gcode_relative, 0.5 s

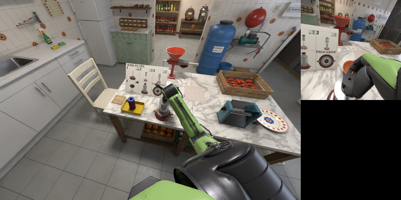R 545 -370 1022, 31 13 -94, 37 -93 0, 34, tips 14 22 124, 24 71 126, 6 71 125, -10 43 56. Base. Camera 121 -35 1566, 61 -30 -74, -44 -90 0

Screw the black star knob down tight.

G91 G1 X2.3 Y0.3 Z-0.8 A-7.7 B16.0 C18.5 S42.4
M100 (thumb) -3.7 -20.4 3.9
M100 (index) 1.3 13.4 1.5
M100 (middle) 0.2 9.6 0.9
